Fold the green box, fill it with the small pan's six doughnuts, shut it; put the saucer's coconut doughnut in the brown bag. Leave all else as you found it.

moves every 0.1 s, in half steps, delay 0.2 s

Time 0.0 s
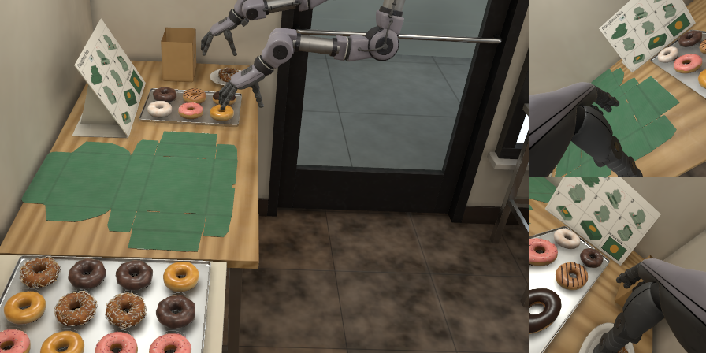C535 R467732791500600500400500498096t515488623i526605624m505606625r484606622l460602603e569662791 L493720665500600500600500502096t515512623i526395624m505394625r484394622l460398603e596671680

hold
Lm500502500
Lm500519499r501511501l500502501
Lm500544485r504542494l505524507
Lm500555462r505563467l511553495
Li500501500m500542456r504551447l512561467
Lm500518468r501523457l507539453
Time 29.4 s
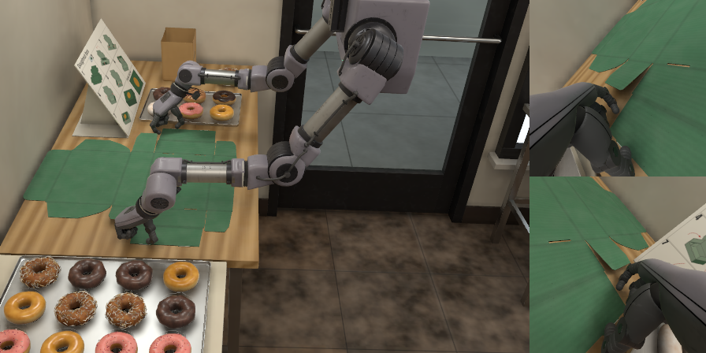C535 R430770704505600503410506457036t515512613i524582614m505543575r489540566l473538559e527711697 L430771557505600497591494459036t516488613i524418614m505456575r489460566l473462560e527710564

R566508490 L571508488i500502500
R564508489i500499501 L571508488
R561508489 L569508489i500503500
R555508492i500498500 L559506490
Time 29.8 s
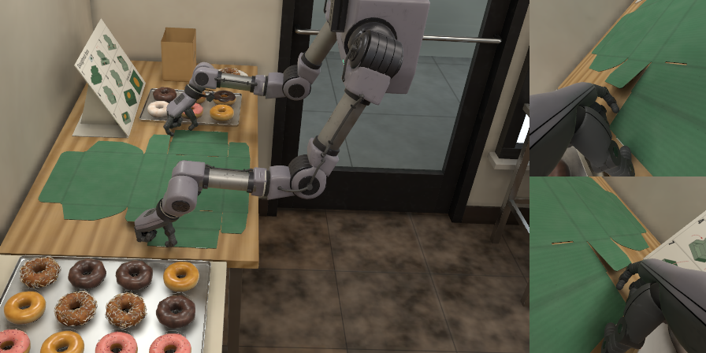C535 R443770701505600503410506457036t515512613i524583614m505543575r489540566l473538559e540717698 L444771555505600498591494460036t516488613i524418614m505456575r489460566l473462560e542717561

R544508495 L546504491
R521498497i500497500 L522496495i500502501
R504484498 L503484499i500502501
R493462500 L493462500
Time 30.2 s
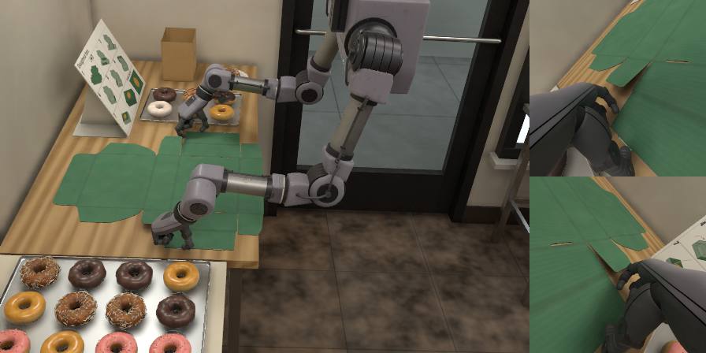C535 R451770700506600503410506457035t515512613i524581614m505543575r489540566l473538559e548719698 L453771553506600497591494460035t516488613i524419614m505456575r489460566l473462560e550719558

R489448498500496500500i500501500 L492448505500504500500i500500499
R486458489495482504500 L507460526502522501500i500499499
R481476478487466509500 L521478549503540502500
R478486474484454511500 L530490564504550505500i500499500
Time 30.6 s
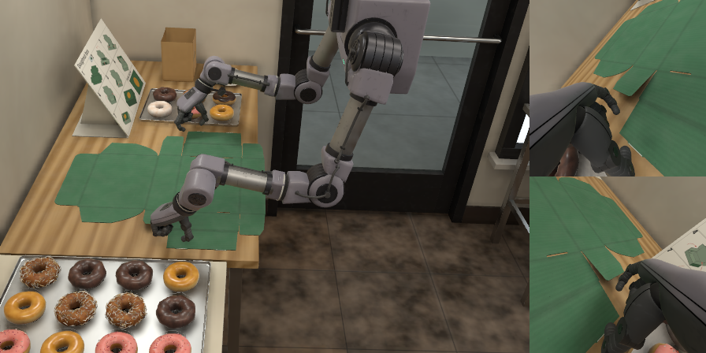C535 R448762699505600502413505451035t515512613i524580614m505543575r489540566l473538559e545718699 L452762555505600497588494453035t516488613i524420614m505456575r489460566l473462560e549719558

R476490471484450511500 L533496571504554505500
R474492469484450511500 L533498571505556503500
R473494468483448513500 L529500573505556503500
R474498469483448513500 L519508571503552502500
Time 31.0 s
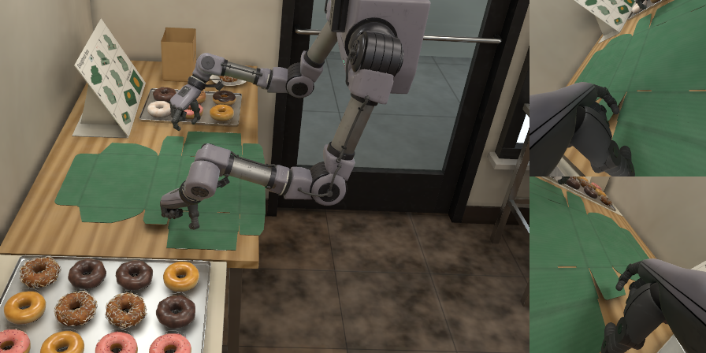C535 R443759692498600491436492424035t515512613i524581614m505543575r489540566l473538559e537714703 L459760570501600498564498423035t516488613i524419614m505456575r489460566l473462560e551720563

R474502469483448513500 L509518572503550499500
R473504468481448512500 L503522570501548498500
R472504470484452511500 L501518565501544498500
R483500482490470508500 L502512542501528498500
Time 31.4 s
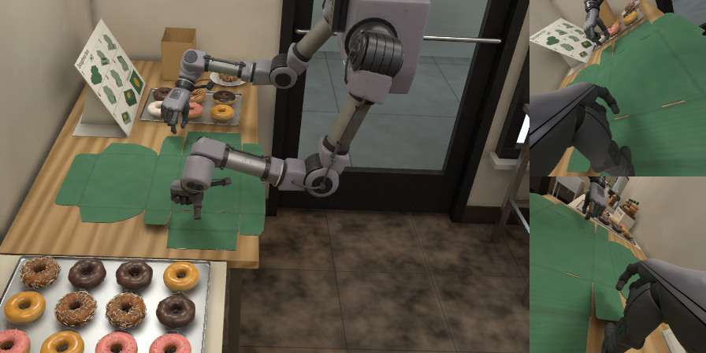C535 R437760684495597476471476407035t515512613i524581614m505543575r489540566l473538559e521706703 L462764585500600499531500405035t516488613i524419614m505456575r489460566l473462560e545719573

R495500492496490502500 L501504513
hold
R503502499
hold
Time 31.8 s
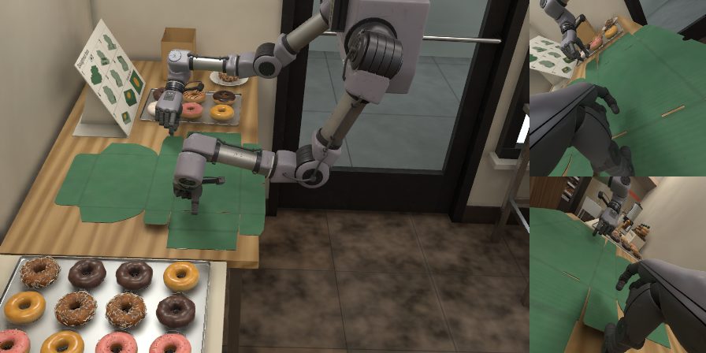C535 R435760682495596471485471406035t515512613i524581614m505543575r489540566l473538559e513699702 L462765590500600500518500402035t516488613i524419614m505456575r489460566l473462560e542718578

hold
R500500500
R498500499 L498502499
hold
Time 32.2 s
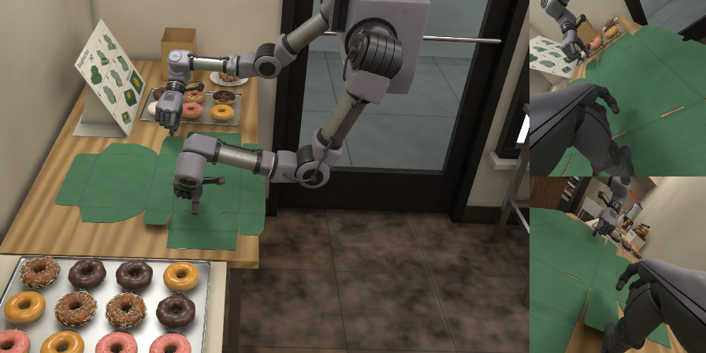C535 R435760682495596471484471406035t515512613i524581614m505543575r489540566l473538559e513699702 L462765590500600500519500402035t516488613i524419614m505456575r489460566l473462560e542718577

hold
hold
R497522508 L501518517
R497544512500498500500 L501534532
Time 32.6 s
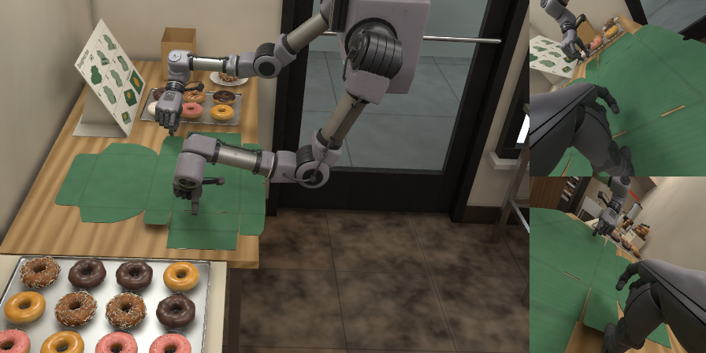C535 R435760682495596471484471406035t515512613i524581614m505543575r489540566l473538559e513699702 L462765590500600500519500402035t516488613i524419614m505456575r489460566l473462560e542718577

R499542513 L501536529
R501528503 L501528513
R502514482
R500504467 L504514500t499500501
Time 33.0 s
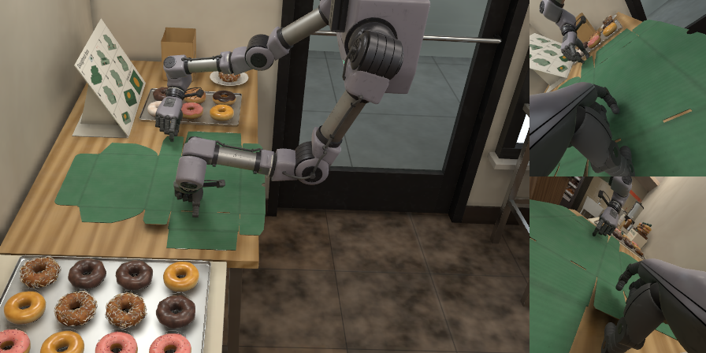C535 R435768684495596471485470406035t515512613i524581614m505543575r489540566l473538559e504691701 L462771595500600500519500402035t516488612i524420613m505456575r489460566l473462560e542717581

R503492466506500499500
R500478467508500498500 Li500499502
R502464468515500498500 Lt498500501
R501450465523500498500
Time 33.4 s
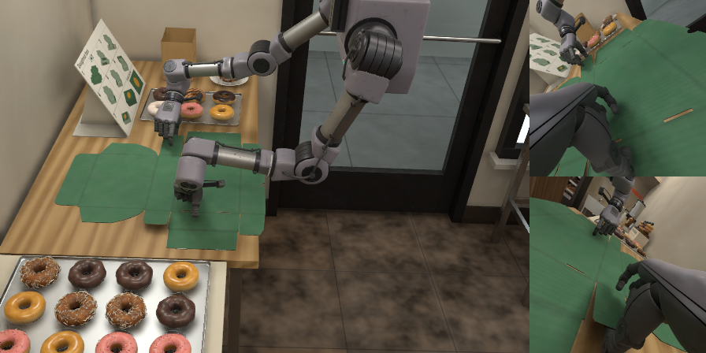C535 R435766676496597474485474405035t515512613i524581614m505543575r489540566l473538559e510698697 L462771595500600500519500402035t516488612i524420613m505456575r489460566l473462560e542717581

R502450459521500497500
R501458453515502495500 Lt498499502
R497468448508512495500 Li500498503
R494476446502522494500
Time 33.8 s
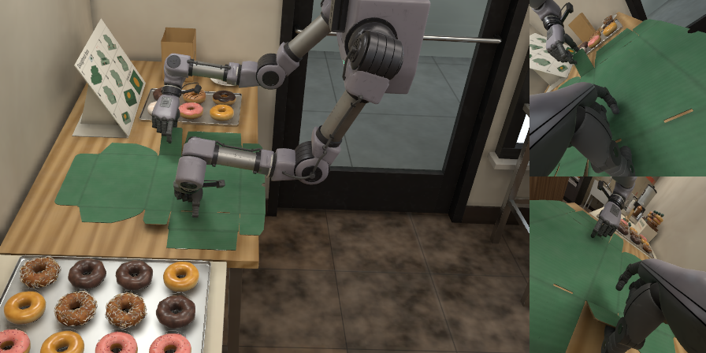C535 R435756668498599488484488402035t515512613i524581614m505543575r489540566l473538559e515704688 L462771595500600500519500402035t516488612i524420613m505456575r489460566l473462560e542718581

R493484448498528492500
R492494450496530491500 Li500497502
R493504451496532491500 Lt497499501
R494510454495532492500
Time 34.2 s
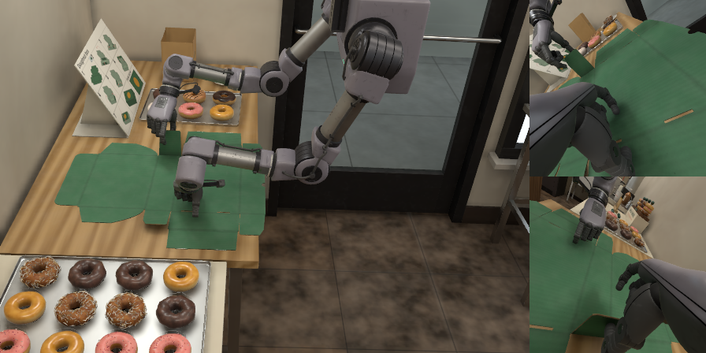C535 R433753656502599488465489407036t515512613i524581614m505543575r489540566l473538559e518706679 L462771596500600500519500402035t516488613i524421614m505456575r489460566l473462560e542718581

R495518456495532492500 Li500496502
R495526463497530493500
R497528472497528493500
R499518483498522496500
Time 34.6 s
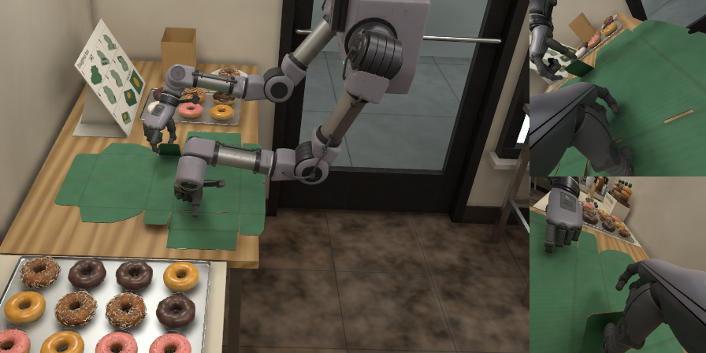C535 R432756647505599484443490419036t515512613i524581614m505543575r489540566l473538559e521707672 L462771595500600500519500402035t516488613i524420614m505456575r489460566l473462560e542718581

R501480503498506499500 Lt497499501
R503440518499492502500
R502422527501488503500 Li500496501
R512428526502488501500
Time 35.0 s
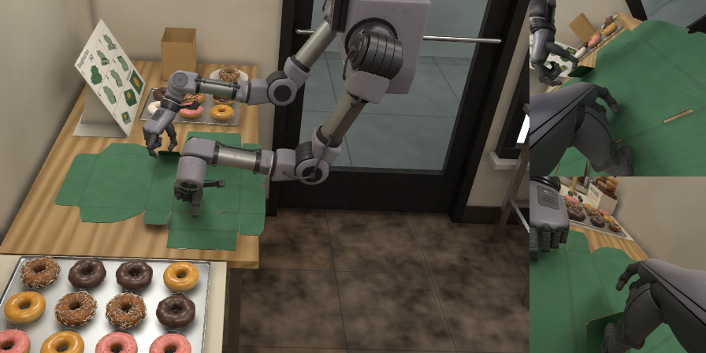C535 R432752646505598482437489423036t515512613i524581614m505543575r489540566l473538559e522708671 L462771595500600500519500402034t516488613i524420614m505456575r489460566l473462560e542718581

R539454527498500496500 Lt497500501
R572484529494512491500 Li500496502
R595506530492520490500
R603514528490524489500 L503514502500500500500
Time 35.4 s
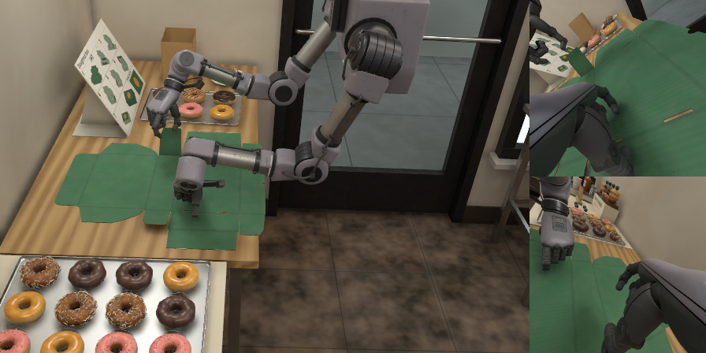C535 R440742652507598481437489423036t515512613i524581614m505543575r489540566l473538559e528712673 L462771595500600500519500402034t516487613i524419614m505456575r489460566l473462560e542718581

R609518529489526488500
R609522529489526488500 Li500495502
R605530522490524489500
R607540511491522492500
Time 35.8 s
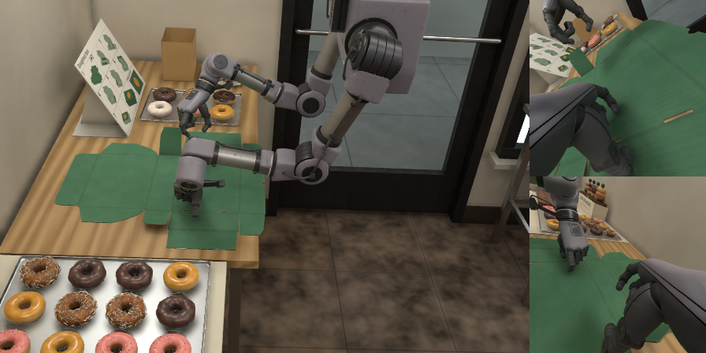C535 R462745657509596472423489437036t515512613i524581614m505543575r489540566l473538559e552721677 L462771595500600500519500402034t515488613i524420614m505456575r489460566l473462560e542718581

R606544505490522494500
R603544506490520494500
R606544508491520492500 Lt497501502
R606544505492520495500
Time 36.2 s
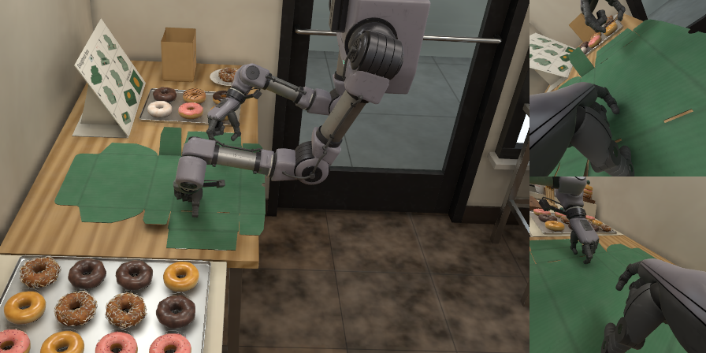C535 R485754658509593464413489452036t515512613i524581614m505543575r489540566l473538559e580722678 L462771595500600500519500402034t515488613i524420614m505456575r489460566l473462560e542718581

R604544504492520495500 Li501494502
R598542506492520495500
R561526505495512497500
R519508503498504499500
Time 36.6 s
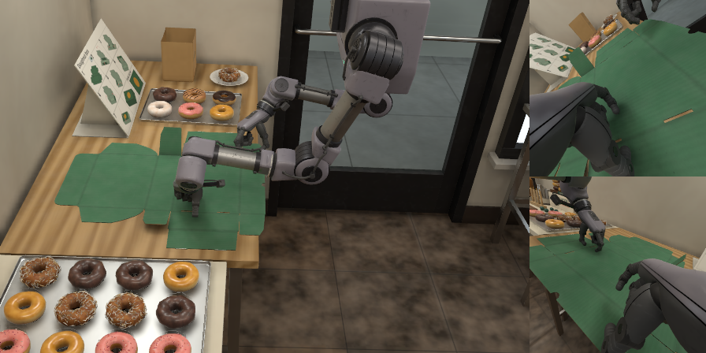C535 R507763659506590456406490467036t515512613i524581614m505543575r489540566l473538559e606715678 L462771595500600500519500402034t515487613i524420614m505456575r489460566l473462560e542718581

R499500502
hold
Lt497502501
hold
R500504500497502505500
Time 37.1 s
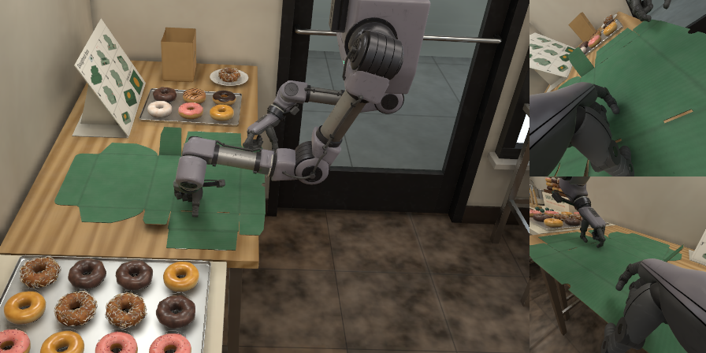C535 R510764659506589456406490469036t515512613i524581614m505543575r489540566l473538559e608714678 L462771595500600500519500402034t515487613i524419614m505456575r489460566l473462560e542718581

R502514501493508515500
R503522502492512521500
R503526502492512523500
R501528503492512523500 Li500493502
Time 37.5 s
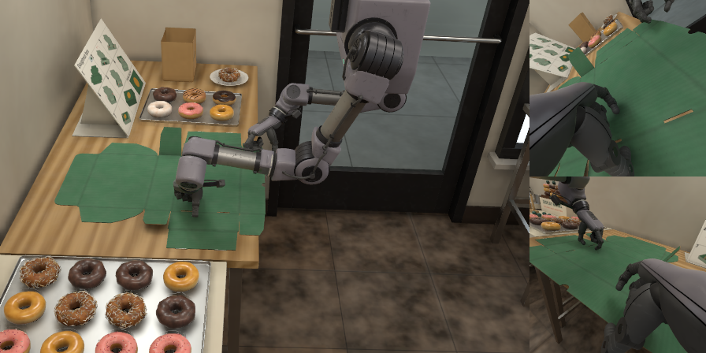C535 R509766659495588452405481474036t515512613i524581614m505543575r489540566l473538559e612712680 L462771595500600500519500402035t515488613i524420614m505456575r489460566l473462560e542718581

R500532504492512521500
R494526506496508514500
R485514505497504508500
R477502502
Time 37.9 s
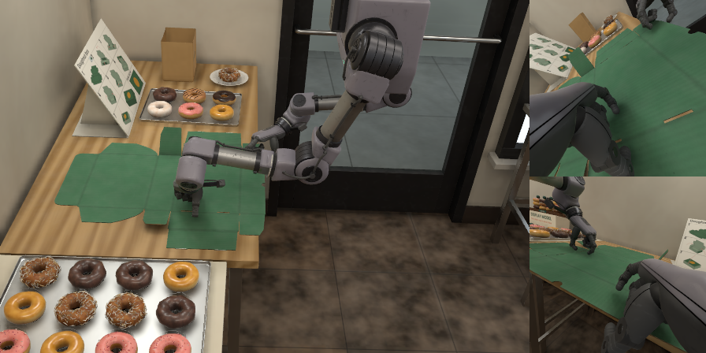C535 R508772659479583449408466483036t515512613i524581614m505543575r489540566l473538559e615710684 L462771595500600500519500402035t515488613i524420614m505456575r489460566l473462560e542718581

R477500502
R479490499503498495500 Lt498502501
R482470498506494487500
R483460496507490481500
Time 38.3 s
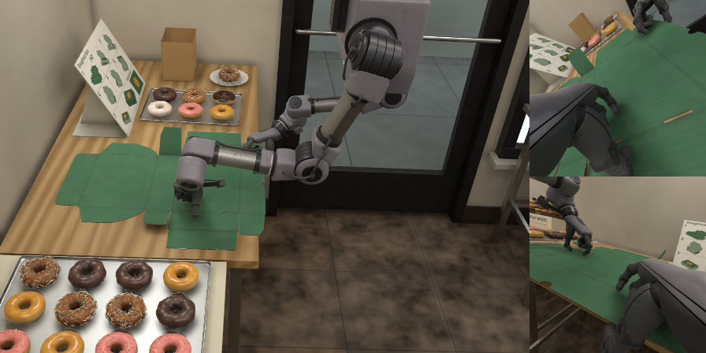C535 R503772659479583449408466482036t515512613i524581614m505543575r489540566l473538559e611713683 L462771595500600500519500402035t515488613i524420614m505456575r489460566l473462560e542718581

R479460496509486475500
R469460497510486473500 Li501493502
R459456498510490478500 Lt498502500
R452456498508492484500t501502499 L506516499
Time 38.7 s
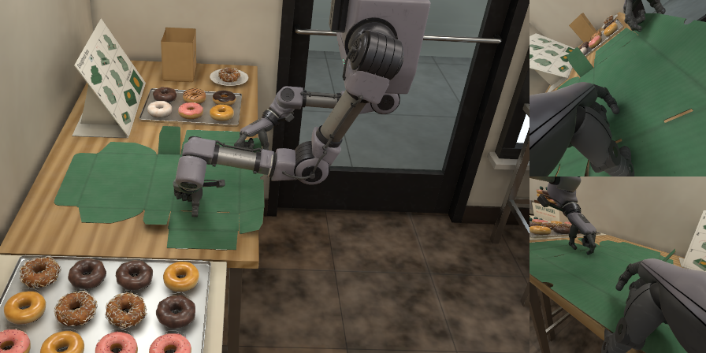C535 R500764658498588453405483472036t514511613i524581614m505543575r489540566l473538559e602716678 L462771596500600501519501402035t515488613i524419614m505456575r489460566l473462560e542718581

R447464497503496492500t502502499
R442476498
R439488499t502502499
R436500500t502503499 Lt499502501
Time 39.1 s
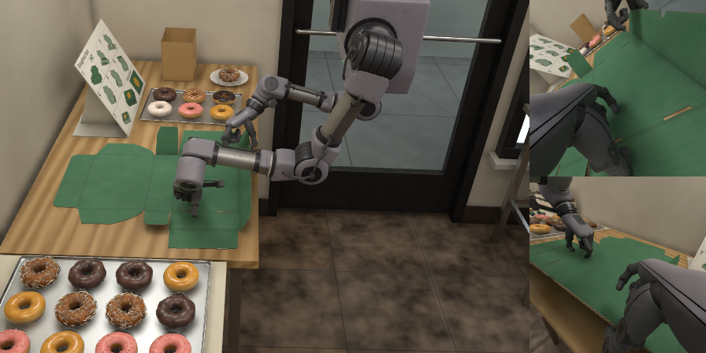C535 R489757658506589455405490469036t515511613i524581614m505543575r489540566l473538559e588721676 L461771596500600501519501402035t514488612i524418614m505456575r489460566l473462560e542718581

R442514498
R451522499 Li500496502
R465524499t499502500 Lt500502501
R488496500
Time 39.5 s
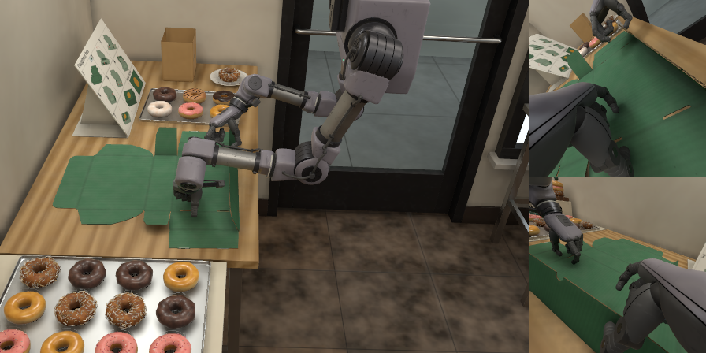C535 R476759658506589455406491468035t517512613i524581614m505543575r489540566l473538559e576723678 L461771596500600501519501402036t515488612i524418614m505456575r489460566l473462560e542718581

R509450501
R526424504502500501500t498501500 Lt500503500i500497502
R536422511502496501500
R547446530504488500500 Li500498502
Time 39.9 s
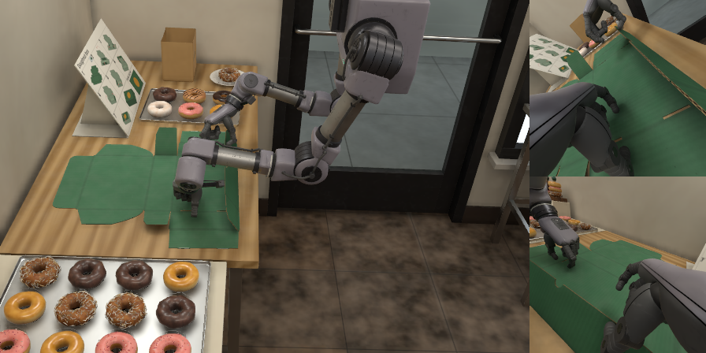C535 R476751658505590456406490469034t516513613i524581614m505543575r489540566l473538559e575723676 L461771596500600501519501402036t515488612i524418614m505456575r489460566l473462560e542717581

R562478559508478503500t500499500
R575498579510470504500
R579506584511468505500 Li500499502
R564504564507474504500 Lt501502501
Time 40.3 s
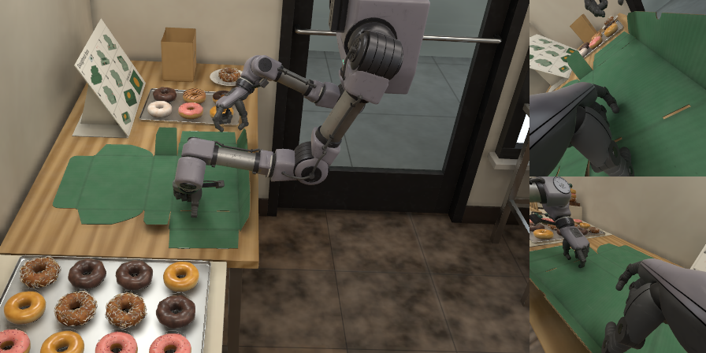C535 R489744669509592462411490455035t515513613i524581614m505543575r489540566l473538559e584721697 L461771596500600501519501402037t515489612i524418614m505456575r489460566l473462560e542718581

R531502527
R510502504
hold
hold
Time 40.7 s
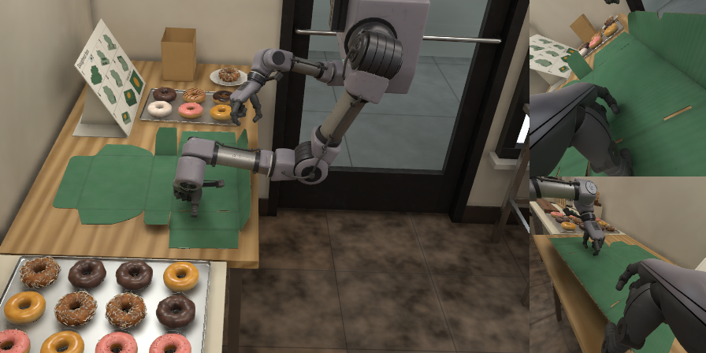C535 R497745677511593466417490445035t515512613i524581614m505543575r489540566l473538559e591714717 L461771596500600501519501402037t515490612i524419614m505456575r489460566l473462560e542717581

Li500499502
hold
R504500500
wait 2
R503502499 Li500499501
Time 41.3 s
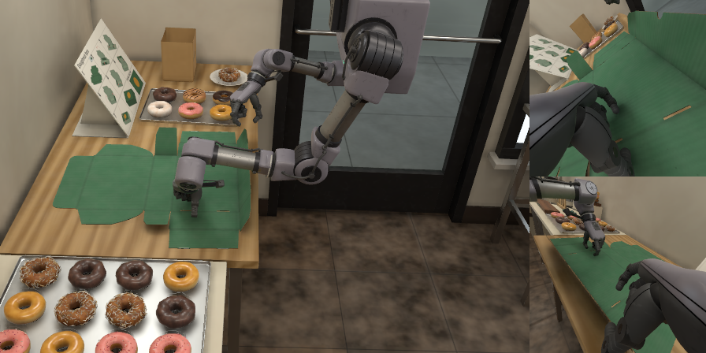C535 R497745677511593466417490445035t515512613i524581614m505543575r489540566l473538559e591713718 L461771596500600501519501402037t515490612i524419614m505456575r489460566l473462560e542717581

hold
R502506501
R498534503500496500500
R494562506500494500500
R491574506500494500500
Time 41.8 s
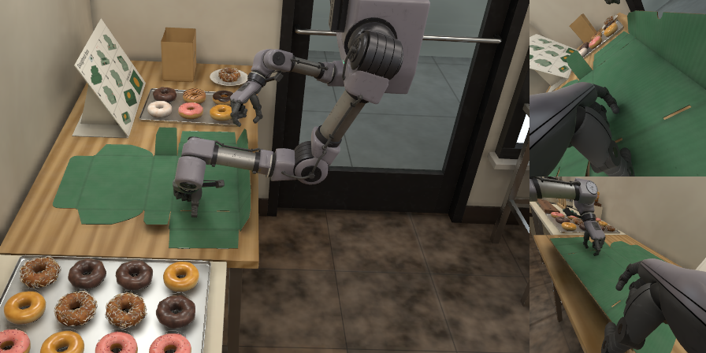C535 R497746678511593466417490445035t515512613i524581614m505543575r489540566l473538559e590714717 L461771596500600501519501402038t515490612i524419614m505456575r489460566l473462560e542717581

R486568508 Li500500502
R469534508500498500500
R446496506500498500500
R432480499497492501500
